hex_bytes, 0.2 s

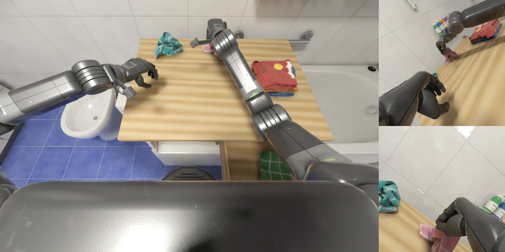R 93 414 648, -4 83 56, -5 -56 83, 0, tips 14 42 125, 22 49 125, 4 48 126, -13 47 121, -28 49 109. L -151 430 401, 20 94 28, -53 34 -78, 24, tips 15 -27 125, 21 -66 126, 4 -66 125, -12 -67 121, -28 -69 109. Base. Head 0 62. Camera 1351, 0 91 43, 100 0 0

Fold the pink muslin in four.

800800800800800800FFF800800800800800800800800800800800800800800800800800800800800800BF5800800800800800800800800800800800800800800800800800800800800
